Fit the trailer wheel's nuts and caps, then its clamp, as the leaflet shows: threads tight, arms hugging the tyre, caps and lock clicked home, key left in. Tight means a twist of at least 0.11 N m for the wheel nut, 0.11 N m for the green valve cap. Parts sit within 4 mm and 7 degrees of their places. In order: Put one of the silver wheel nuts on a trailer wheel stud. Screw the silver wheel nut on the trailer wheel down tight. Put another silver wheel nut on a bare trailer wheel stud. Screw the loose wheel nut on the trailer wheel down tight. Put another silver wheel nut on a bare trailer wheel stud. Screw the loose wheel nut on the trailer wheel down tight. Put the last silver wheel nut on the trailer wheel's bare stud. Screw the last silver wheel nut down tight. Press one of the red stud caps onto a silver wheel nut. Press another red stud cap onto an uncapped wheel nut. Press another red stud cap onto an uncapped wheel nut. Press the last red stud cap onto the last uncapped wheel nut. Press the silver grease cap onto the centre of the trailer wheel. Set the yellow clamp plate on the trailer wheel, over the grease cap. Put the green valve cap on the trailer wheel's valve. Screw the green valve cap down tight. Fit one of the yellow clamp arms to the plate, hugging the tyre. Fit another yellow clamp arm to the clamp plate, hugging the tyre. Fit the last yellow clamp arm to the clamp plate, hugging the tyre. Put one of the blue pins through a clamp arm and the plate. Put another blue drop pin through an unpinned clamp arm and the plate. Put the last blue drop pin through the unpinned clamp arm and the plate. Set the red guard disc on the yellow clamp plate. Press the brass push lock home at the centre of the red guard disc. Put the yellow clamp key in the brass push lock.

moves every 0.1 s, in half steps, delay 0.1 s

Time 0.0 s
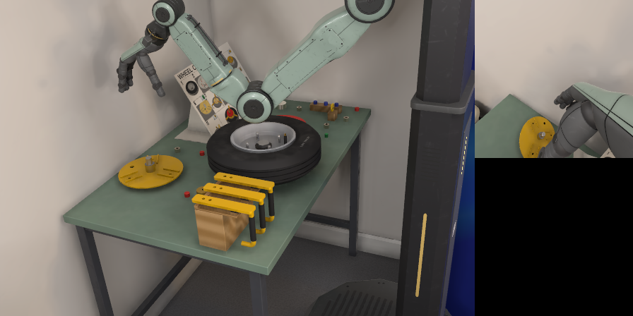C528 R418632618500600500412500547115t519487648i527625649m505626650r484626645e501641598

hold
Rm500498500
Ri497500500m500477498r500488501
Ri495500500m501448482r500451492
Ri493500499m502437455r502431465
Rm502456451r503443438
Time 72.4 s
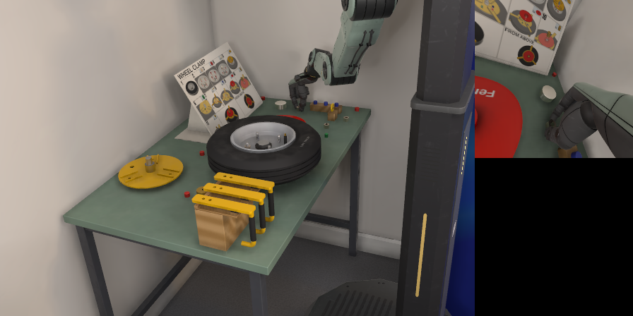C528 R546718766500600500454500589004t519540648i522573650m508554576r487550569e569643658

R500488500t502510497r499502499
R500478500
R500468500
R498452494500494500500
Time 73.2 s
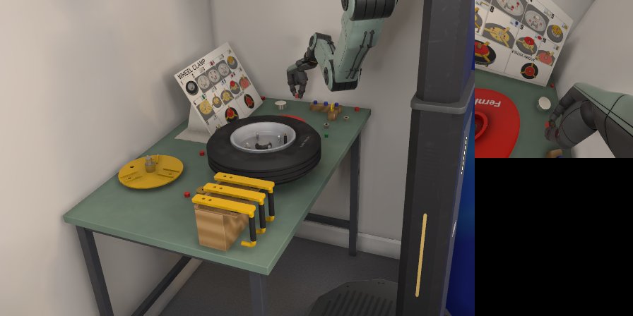C528 R543698761500600500443500582004t520540648i522573650m508554575r486552568e570647653

R471430432498476501500
R466444421497476499500
R462454416497476499500
R460466411498474501500
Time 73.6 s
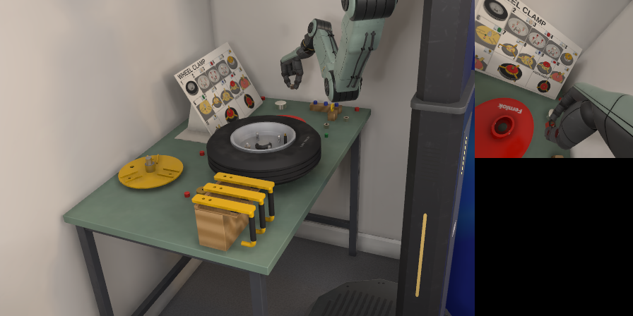C528 R538686747500600501431499572004t520540648i522573650m508554575r486552568e569652647

R461476408496476502500
R460488406496476500500
R459494404496474500500
R457498403496476502500
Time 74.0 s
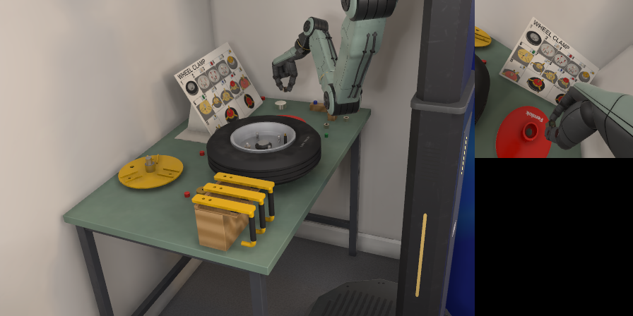C528 R528681724500600501417500556004t520540648i522573650m508554575r486552568e567660633

R457500403498476501500
R457502405498476501500
R459502404497476499500
R458502403497474499500
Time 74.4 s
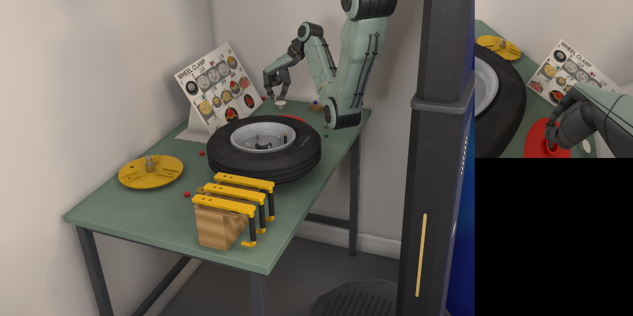C528 R519681703500600501409500541004t520540648i522573650m508554575r486552568e566666621

R457500403498474501500
R457500405496476502500
R459500404496476502500
R459500404498476501500
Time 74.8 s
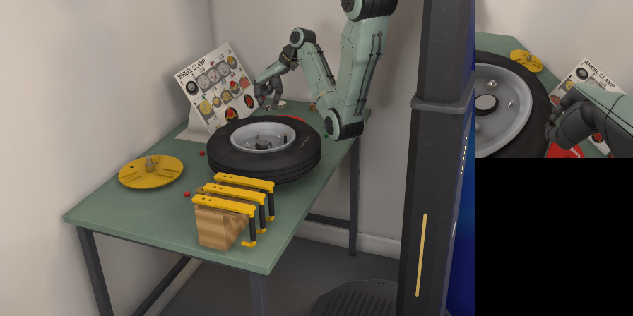C528 R510681682500600501403500524004t520540648i522573650m508554575r486552568e565669610

R458502403498476501500
R457502403498476501500
R457500405498476501500
R459500404498476501500
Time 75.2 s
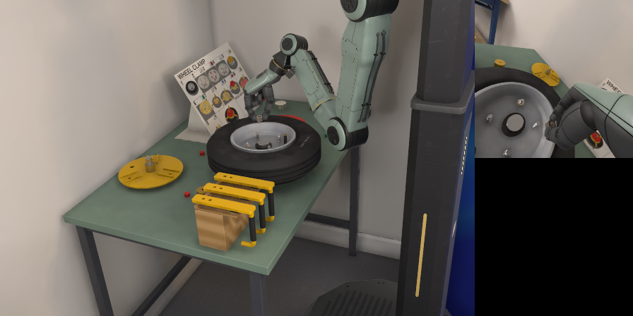C528 R502681663500600501400500508004t520540648i522573650m508554575r486552568e565671603

R458502403498476501500
R458502403498476501500
R457500405498476501500
R457500405498476501500
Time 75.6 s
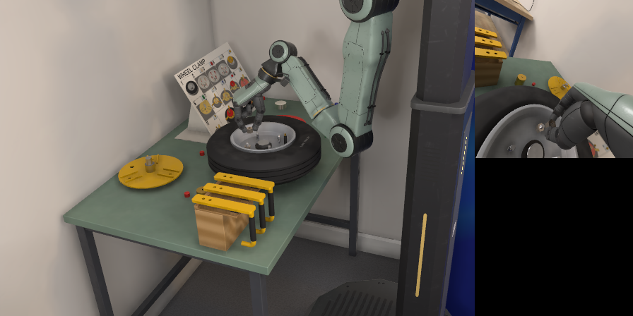C528 R492681639501600501401501488004t520540648i522573650m508554575r486552568e567672593

R457500405498476501500
R462502410496476502500
R466504421496480502500t503510497
R474514439498484501500
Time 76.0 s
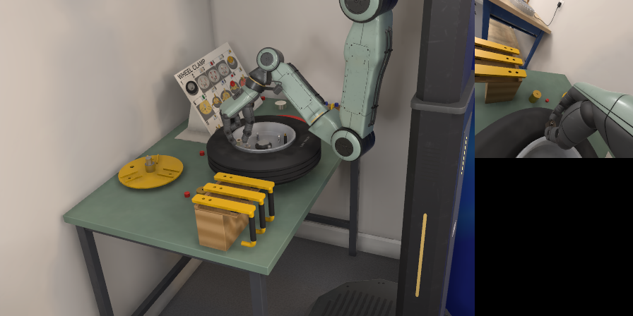C528 R485681622501600501404501473004t520540648i522573650m508554575r486552568e567672591

R483524460498486501500
R491518480
hold
hold
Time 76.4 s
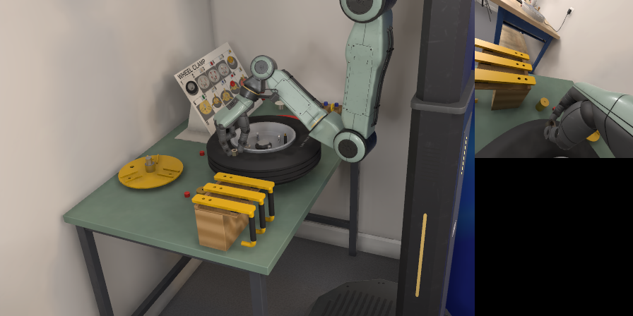C528 R482685615501600500406501466004t521540648i522573650m508554575r486552568e569673589

hold
R498496501
R498482501e500482500
R500466500t500510497e502464499
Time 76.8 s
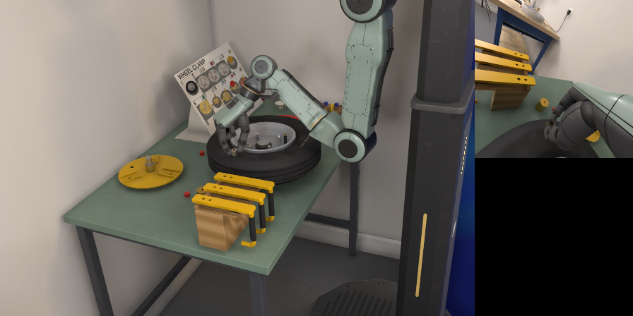C528 R481684615500600500406500466004t521540648i522573650m508554575r486552568e568673589

R500460500e504458498
R502468499e502466499
R500482500e502482499
R500496500
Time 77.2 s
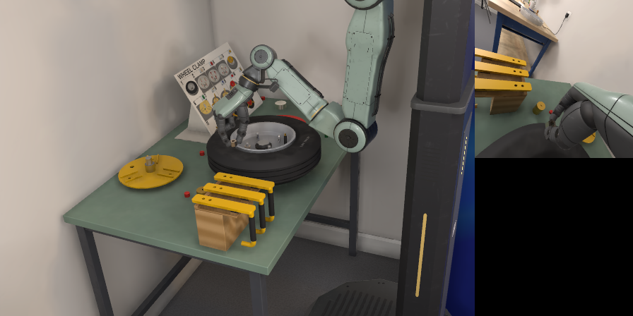C528 R482676615500600500406500466004t521540648i522573650m508554575r486552568e569664589

hold
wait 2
B500500499
B499500494
B497500485
